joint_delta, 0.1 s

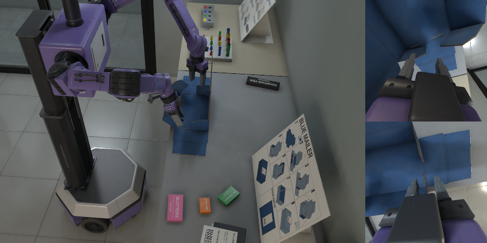R joints 114 28 46 118 -94 -62 114, 476 -113 65, 37 -3 -93, -2 -100 2, 42. L joints 120 18 33 92 -42 -54 -65, 541 153 77, 6 0 -100, -80 59 -5, 54. Torso joints 756. Base. Camera 552 -1223 1175, -4 70 -71, 100 7 2

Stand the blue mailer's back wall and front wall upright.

R475483462617269398781500 L495497500495502497499499 B500500500
